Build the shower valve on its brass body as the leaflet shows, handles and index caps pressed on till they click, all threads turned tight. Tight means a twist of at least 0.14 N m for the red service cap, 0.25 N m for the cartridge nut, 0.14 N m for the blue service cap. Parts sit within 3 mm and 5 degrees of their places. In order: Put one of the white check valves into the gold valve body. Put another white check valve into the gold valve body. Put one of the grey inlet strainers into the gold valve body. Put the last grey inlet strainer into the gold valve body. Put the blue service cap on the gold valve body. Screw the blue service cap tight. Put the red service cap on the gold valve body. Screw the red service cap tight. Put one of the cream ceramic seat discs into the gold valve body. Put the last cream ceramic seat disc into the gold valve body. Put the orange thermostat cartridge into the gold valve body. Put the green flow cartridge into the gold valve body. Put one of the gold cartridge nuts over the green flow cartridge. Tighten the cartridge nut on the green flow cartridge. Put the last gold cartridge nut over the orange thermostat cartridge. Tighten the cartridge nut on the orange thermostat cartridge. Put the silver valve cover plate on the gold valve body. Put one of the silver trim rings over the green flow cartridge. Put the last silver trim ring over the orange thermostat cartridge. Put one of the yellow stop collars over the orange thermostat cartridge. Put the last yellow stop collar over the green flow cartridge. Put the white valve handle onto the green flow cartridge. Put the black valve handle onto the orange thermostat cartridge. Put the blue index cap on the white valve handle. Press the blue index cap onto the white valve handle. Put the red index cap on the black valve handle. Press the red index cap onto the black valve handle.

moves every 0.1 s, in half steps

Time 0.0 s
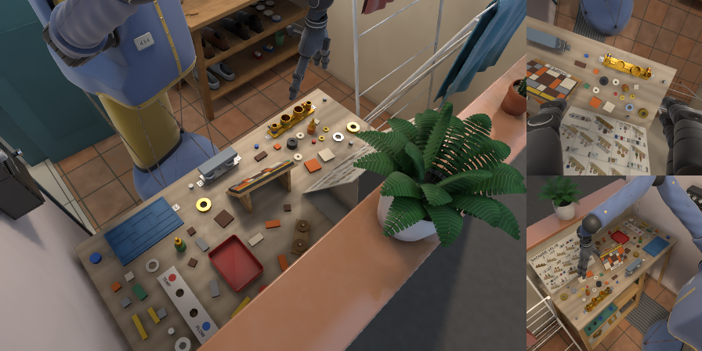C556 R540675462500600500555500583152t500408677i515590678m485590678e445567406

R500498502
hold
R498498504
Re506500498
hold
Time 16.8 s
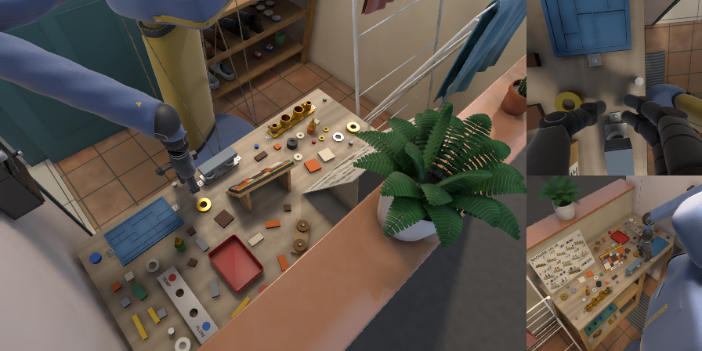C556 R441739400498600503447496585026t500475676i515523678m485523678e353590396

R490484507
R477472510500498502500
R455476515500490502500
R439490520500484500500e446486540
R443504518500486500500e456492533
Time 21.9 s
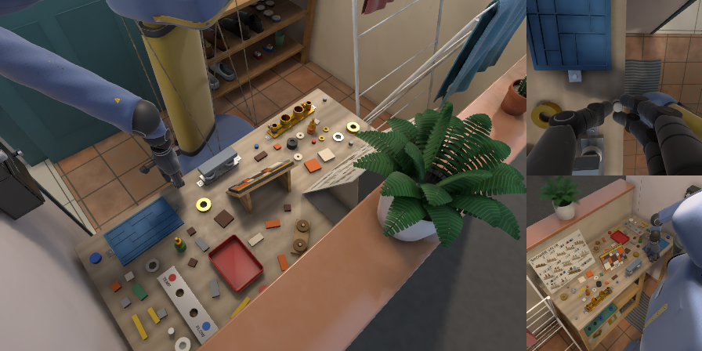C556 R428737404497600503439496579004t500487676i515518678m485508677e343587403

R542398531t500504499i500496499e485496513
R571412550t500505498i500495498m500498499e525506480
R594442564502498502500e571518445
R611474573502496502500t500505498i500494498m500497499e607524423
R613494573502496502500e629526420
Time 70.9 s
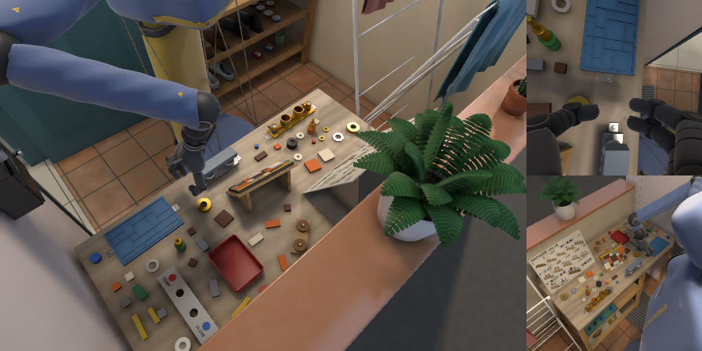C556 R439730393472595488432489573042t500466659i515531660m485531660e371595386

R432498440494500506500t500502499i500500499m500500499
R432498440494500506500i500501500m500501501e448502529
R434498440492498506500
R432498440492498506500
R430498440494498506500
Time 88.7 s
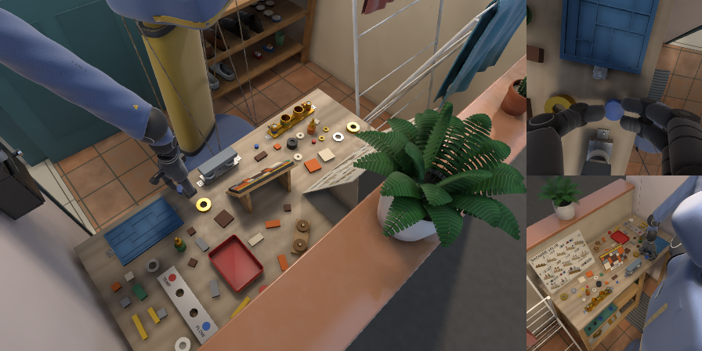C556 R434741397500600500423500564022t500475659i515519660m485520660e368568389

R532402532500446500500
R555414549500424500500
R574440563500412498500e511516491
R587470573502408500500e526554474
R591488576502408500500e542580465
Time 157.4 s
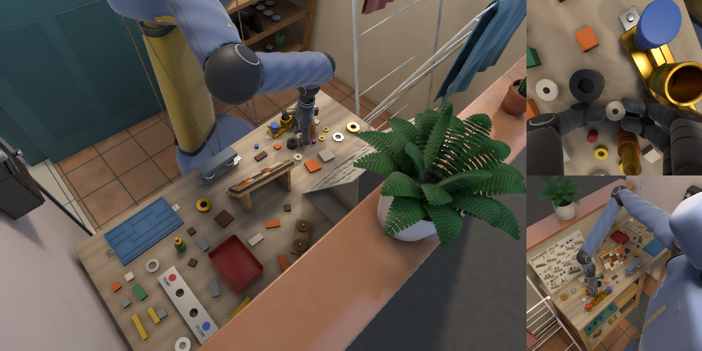C556 R542749462500600500489500599023t500477657i515523659m485521659e488608386

R498498502t500503500m500497499
Ri500496499
hold
R498496502
R498482502
R496464504500498500500
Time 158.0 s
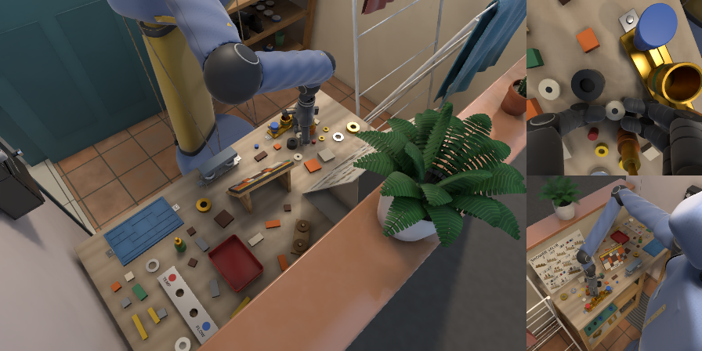C556 R542747462500600500488501599023t500477658i515522660m485521660e488608386

R493438508500488500500
R485420517498472500500t500505499i500495498m500496499
R470424532496452500500e504454496
R457442547496438500500e514464503
R449470553496434500500e518486507
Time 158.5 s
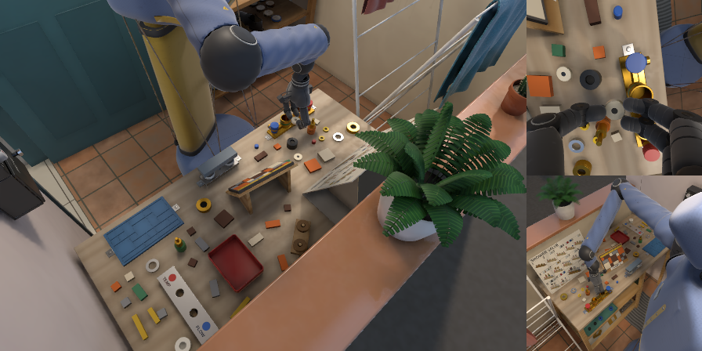C556 R535731469502600498452503588022t500477659i515522660m485521660e488598385

R449492551496442498500e516504507
R459508541498462500500e515516509
R472514528500482500500e506516506
R485516517500494502500e504514502
R495510508
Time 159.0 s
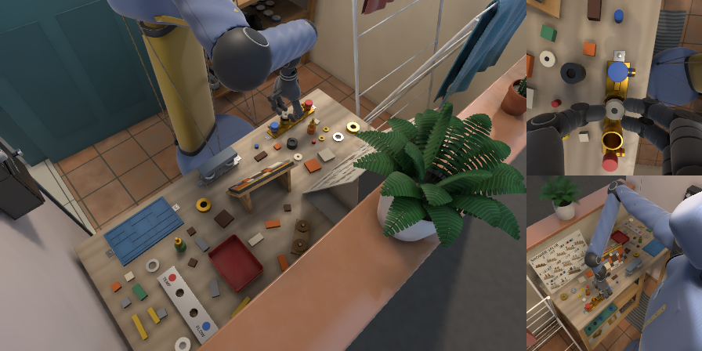C556 R527734477503600497433504574022t500477659i515522660m485521660e493601388

R498506504
hold
hold
hold
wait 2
R500498502500500498500
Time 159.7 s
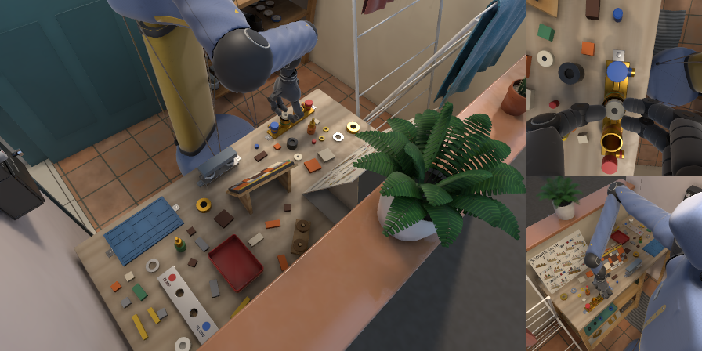C556 R527734477503600497433504574022t500477659i515522660m485521660e493601388

R500500502
R498502502
R498506502
R498508502
R498510502
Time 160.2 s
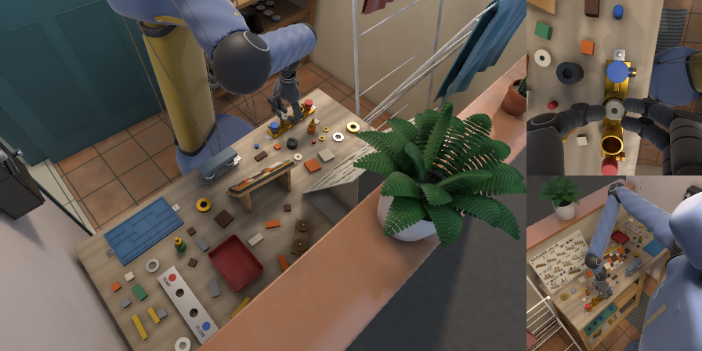C556 R527736477503600497433504574022t500477659i515522660m485521660e492603388

hold
R498496502
R500496502
R500498502t500505496m500498499
hold
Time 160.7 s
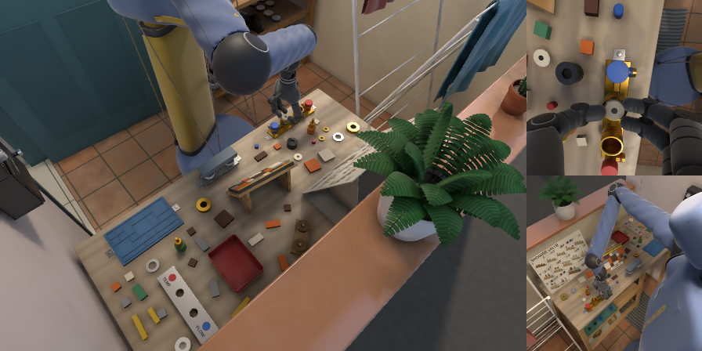C556 R527737477503600497433504574022t500476659i515522660m485520660e492603388

hold
hold
R498496502t500505498i500496498
Rt500502499i500498499m500499500
R500496502t500499500i500501500m500501500
R500494500t500498500i500502500m500502500
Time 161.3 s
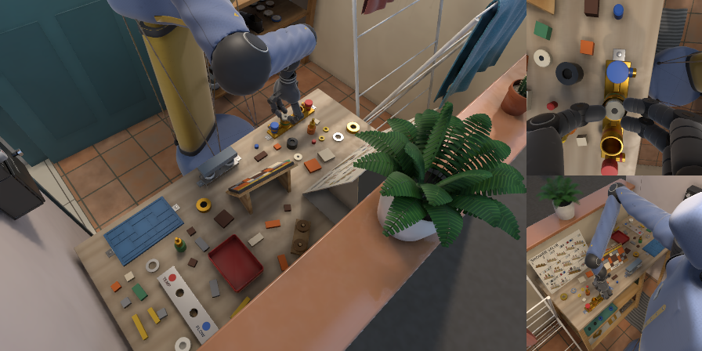C556 R527736477503600497433504574023t500476658i515522660m485521660e492603388

R502482494t500496500i500503500m500503500
R503470484500506500500t500494500i500506500m500507500
R508474467502530500500
R513488453502556500500
R515498447500576502500e455494479
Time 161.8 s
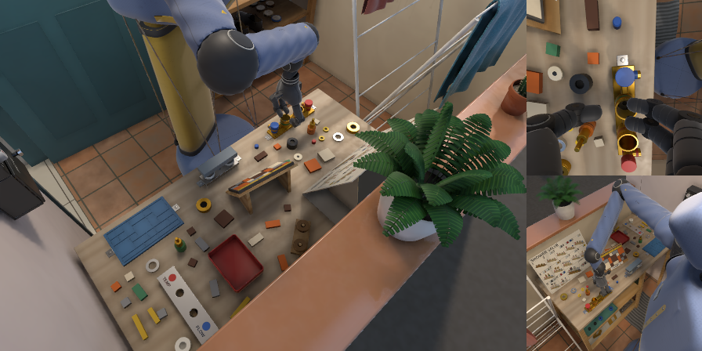C556 R529732470503600497450504586035t500470658i515528660m485528660e484600384

R513504451500586502500e463496484
R513506457500590500500e463500484
R511508457500590500500e459508485
R511508455502590500500e455508485
R509510457502590498500e457512489
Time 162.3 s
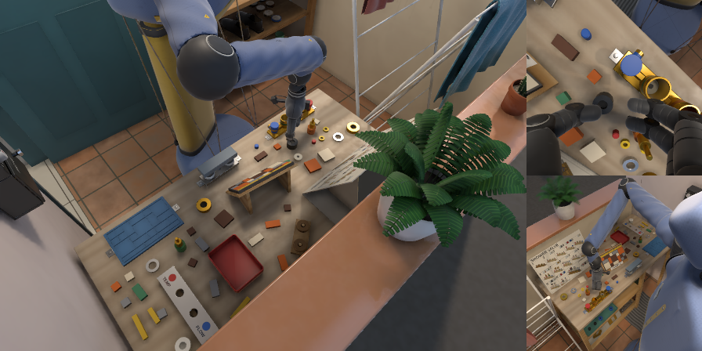C556 R533735457499600498528502596036t500470658i515528660m485528660e475600380

R511510457500590498500e459510487
R511512457500590500500e463512488
R509512457500590500500e463514490
R509514459500590498500e465514492
R510512463500582498500
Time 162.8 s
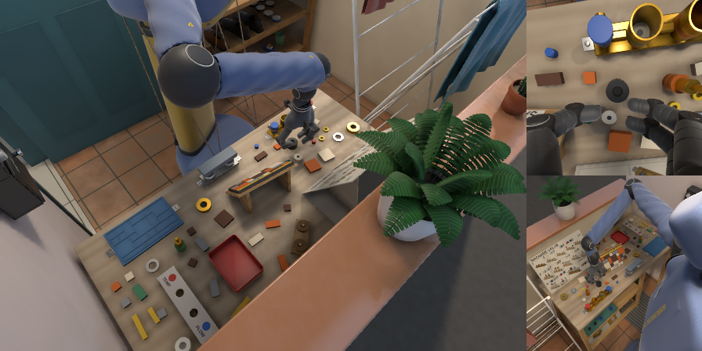C556 R536738445499600500590501543036t500470658i515528660m485528660e467603378

R506514468500570498500
R506514472500548498500
R506516476500526498500
R503516486500510498500
R502512494
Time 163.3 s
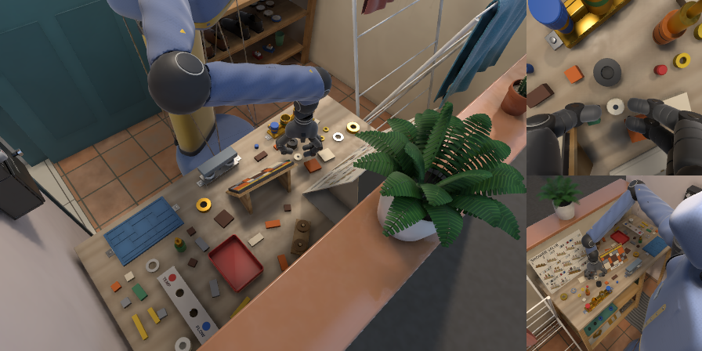C556 R538743437500600501600500506036t500470658i515528660m485528660e462606377

R500506500498500500500
hold
hold
R498498502
hold
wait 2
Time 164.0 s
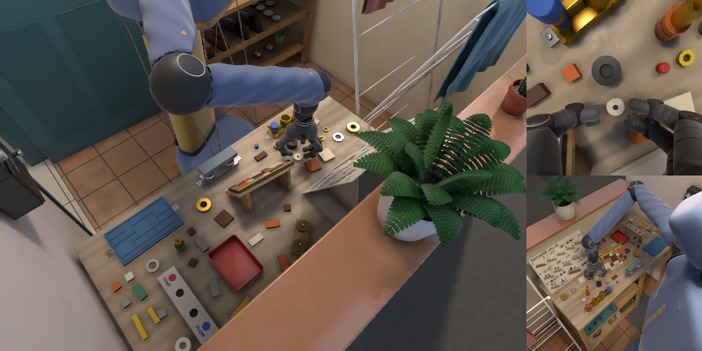C556 R538745437500600500600500506036t500470658i515528660m485528660e463607377

R498504502
R496512500t500506500i500496500m500496500
R496516500t500513500i500488500m500488500
R498516502m500488500e504506502
R500512502t500499500i500501500m500500499
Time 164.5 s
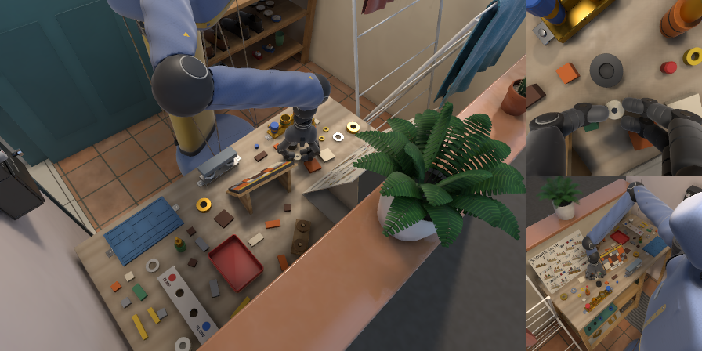C556 R538748437500600500600500506017t500481657i515520661m485520661e464608378

R498508502t500496501i500502499m500502499
Rt500497500i500502498m500501498
R498504502t500501502i500497499m500497499
Rt500501502i500496499m500496499
hold
hold
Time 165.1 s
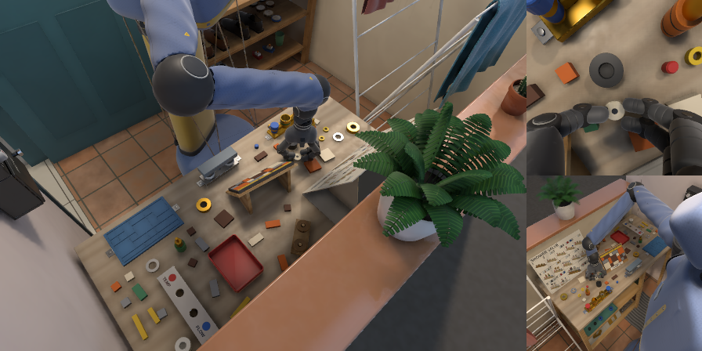C556 R538749437500600500600500506018t500481655i515521659m485521660e464608378

hold
R500498502
hold
Rt500501501i500497499m500497499
hold
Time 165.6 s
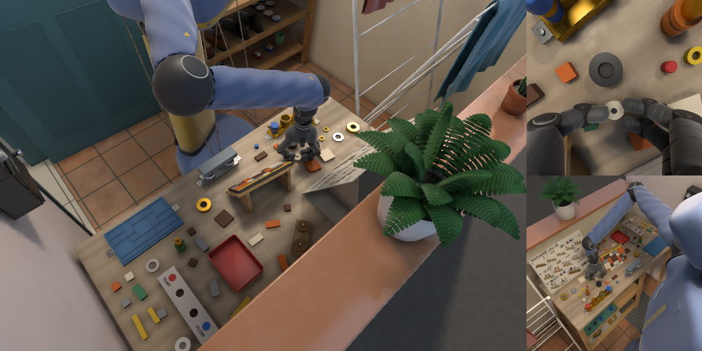C556 R538748437500600500600500506017t500481655i515520659m485520659e464608378

Rm500497499
Rt500501501i500497499
R496504502
R496508502t500501501m500497499
hold
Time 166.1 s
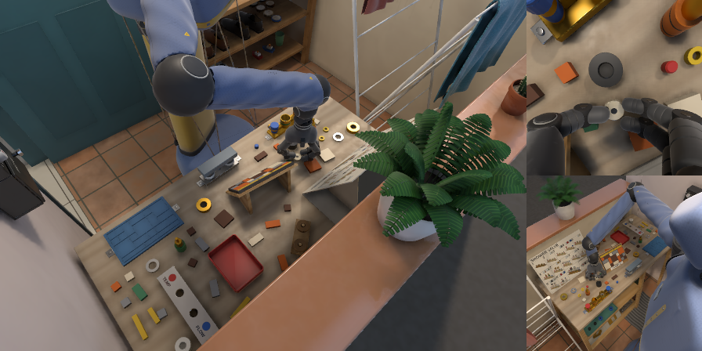C556 R538748437500600500600500506016t500482655i515520659m485520660e464608378

hold
hold
R496488502
R496468506500498500500
R499446518500484500500t500502500i500497499m500497499
R502432532500466500500t500502500i500498500e508470499
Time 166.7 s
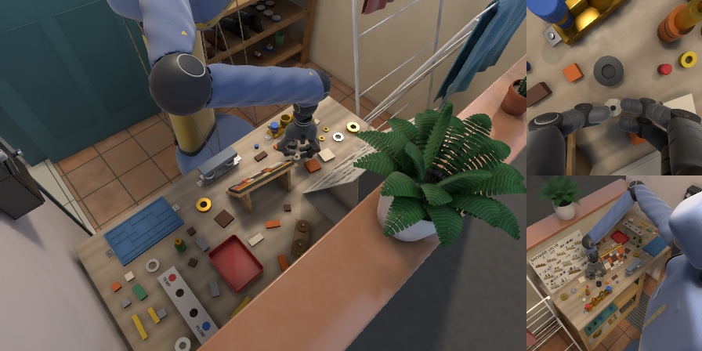C556 R537743438500600500599500510012t500483656i515518658m485517659e463606377

R503438544500446502500t500500503i500499502m500499502e524466502
R502466534500458502500t500498502i500501501m500501501e522482505
R501490514i500501501m500501501
R498498502500498500500t500501500i500499500m500499500
Rt500503499i500498499m500498499
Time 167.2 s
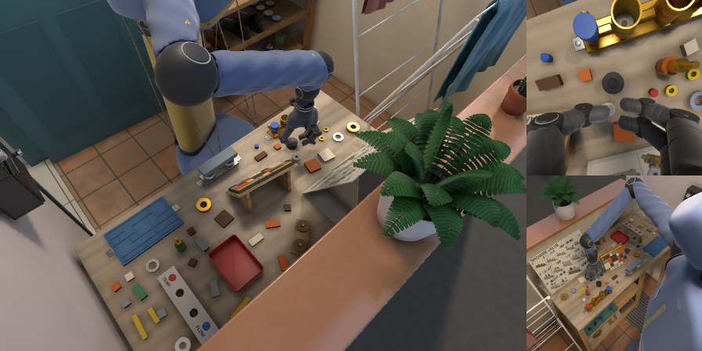C556 R538735443500600500593500536013t500482658i515517660m485517660e466602378

Rt500505498i500496499m500496499
Rt500500501i500499501m500499501
R498500502500508500500t500496501i500502501m500502501
R498504498500522500500t500490502i500509501m500509501
R497510492500540500500t500486501i500513500m500513500
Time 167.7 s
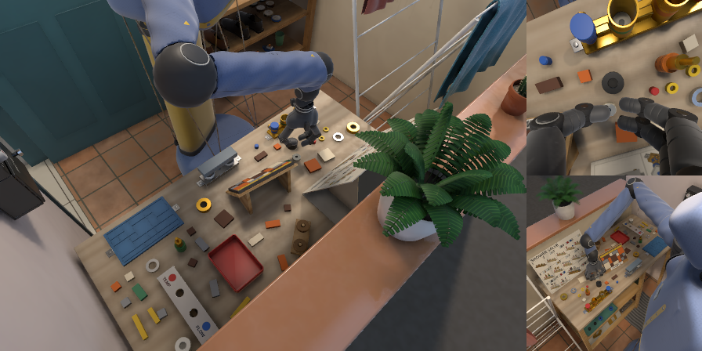C556 R537736443500600500596500529014t500481658i515518660m485517660e466602378

R497516488498558500500t500488501i500512500m500512500
R495520486498570500500e486516497
R495520484500572500500t500497500e482514497
R495518486500568498500t500499499e480514497
R493518488498562498500e486514499
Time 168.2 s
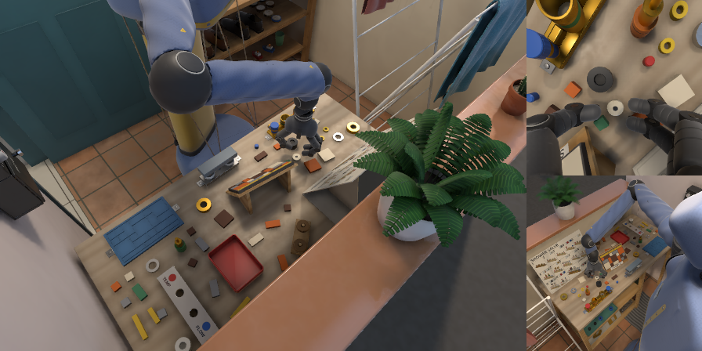C556 R537741439500600500595500470038t500469659i515529660m485529660e463606377

R495514490498548500500
R498508494500536500500
R500504498500524500500
R498502500500516500500
R498500500500508500500
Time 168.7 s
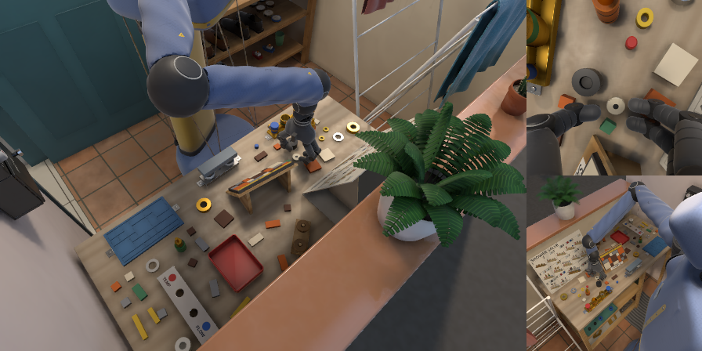C556 R536744437500600500581500442038t500469658i515529660m485529660e461608377

R498498500500504498500
hold
hold
hold
R500500504
R500504504
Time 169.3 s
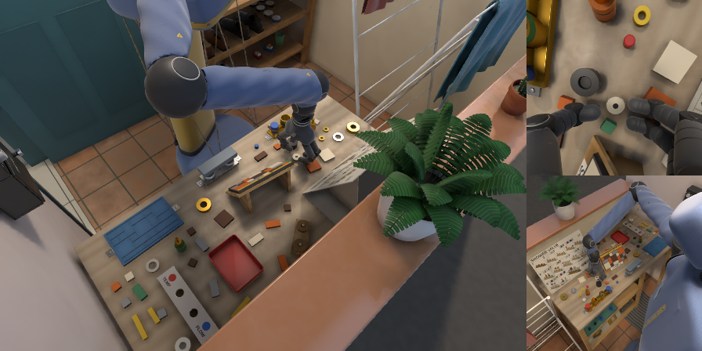C556 R536744437500600500580500441038t500469658i515529660m485529660e460608377

R498506504498500502500
R498508504
R498508504
R498510502
R498510502
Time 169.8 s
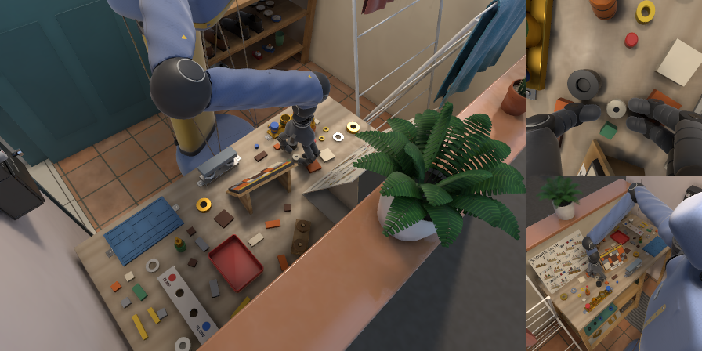C556 R536747437499600500580500441038t500469658i515529660m485529660e462610378

R498510502
R498508502
R498508502
R498496502
Rm500501501
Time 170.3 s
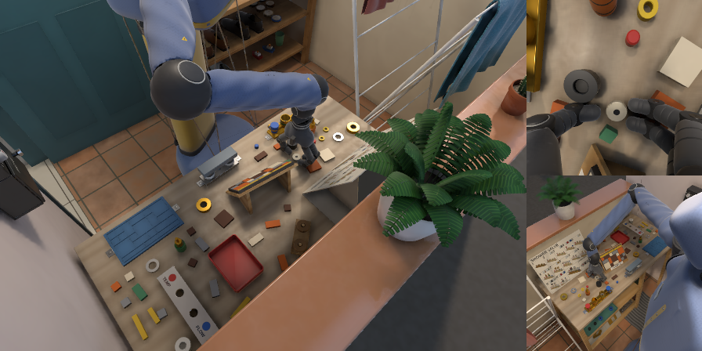C556 R536749437500600499580499440038t500469658i515529660m485529660e462611378

hold
hold
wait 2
R500496504t500507500i500494500m500493499
Rt500512500i500488500m500488499
Rt500511500i500488500m500488500
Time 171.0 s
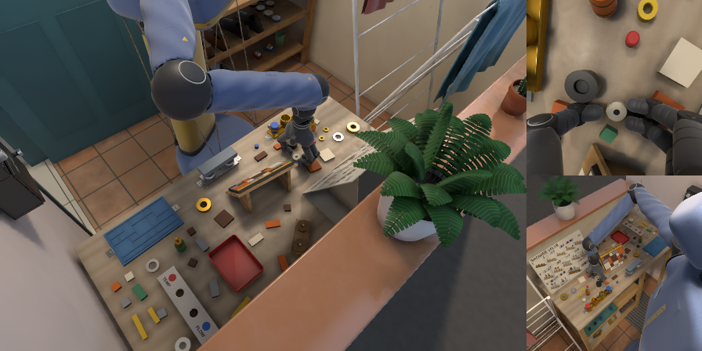C556 R536749437499600500580500440027t500475658i515525660m485524660e462611378

R500496502t500508500i500495500m500495500
Rt500496499i500499499m500500499
Rt500498498i500498498m500498498
Rt500500497i500496497m500496497
Rt500504498i500495498m500495498
